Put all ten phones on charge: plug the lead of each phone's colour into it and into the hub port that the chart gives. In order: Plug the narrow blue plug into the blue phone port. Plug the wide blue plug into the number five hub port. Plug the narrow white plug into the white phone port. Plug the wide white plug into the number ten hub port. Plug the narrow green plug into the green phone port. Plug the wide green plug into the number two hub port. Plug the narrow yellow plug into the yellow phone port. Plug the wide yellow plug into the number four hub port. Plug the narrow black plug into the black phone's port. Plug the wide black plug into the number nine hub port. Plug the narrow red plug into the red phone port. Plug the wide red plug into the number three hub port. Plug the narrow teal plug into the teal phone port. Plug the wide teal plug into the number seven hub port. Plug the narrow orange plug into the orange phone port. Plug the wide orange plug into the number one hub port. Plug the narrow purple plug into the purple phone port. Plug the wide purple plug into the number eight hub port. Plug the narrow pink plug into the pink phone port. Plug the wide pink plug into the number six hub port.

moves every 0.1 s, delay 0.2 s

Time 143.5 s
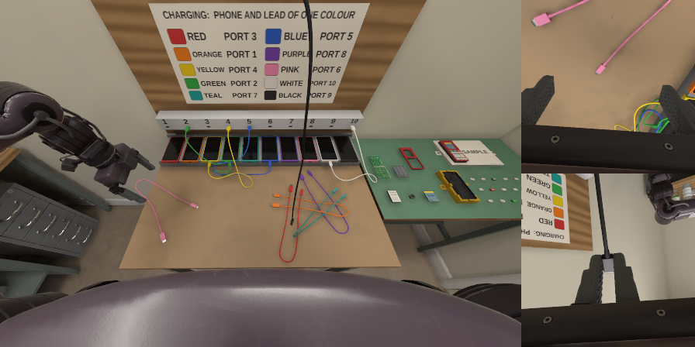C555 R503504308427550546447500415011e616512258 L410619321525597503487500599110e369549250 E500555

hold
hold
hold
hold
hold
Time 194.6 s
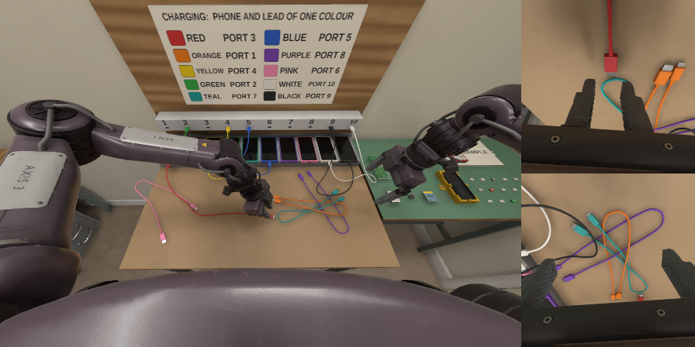C555 R587620321475597503489500401110e628547250 L506649310537592490524500597026e414552305 E500555

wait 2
L500511499500495500500
L500522500500491500500
L500524500500493499500
L500520500500496500500e504512501
L499512500e505504502
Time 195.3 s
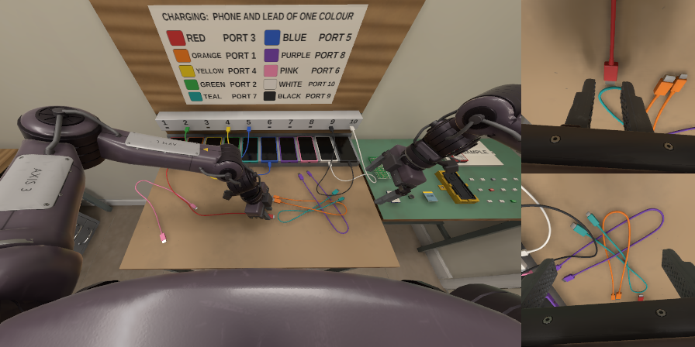C555 R587620321475597503489500401110e628547250 L506654310538592493518501598026e414556305 E500555

L499504500
L499502500501500499474
hold
L500501499500500500500
hold
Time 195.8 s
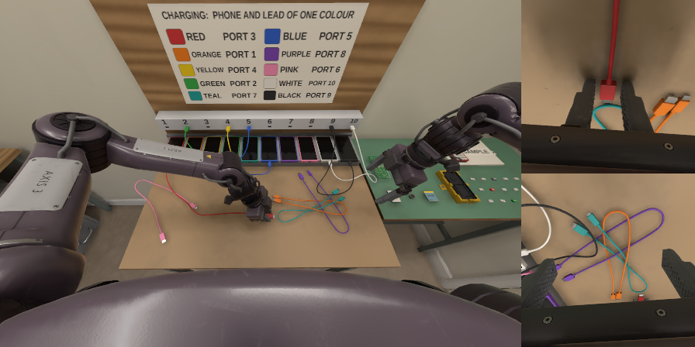C555 R587619322475597503489500401110e629547250 L506659311539592495514500599026e415558305 E500555

hold
hold
L499501499
hold
hold
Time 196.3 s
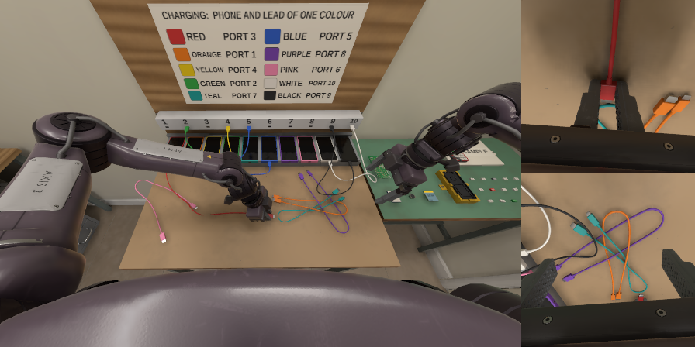C555 R587619322475597503489500401110e629546250 L506659311538592494514500599015e415558305 E500555

L491496500500499500500
L483489502500497500500
L482479502500492500500
L485474503500487500500
L485472509500482500500
Re499499503 L484471517500478500500e482485490
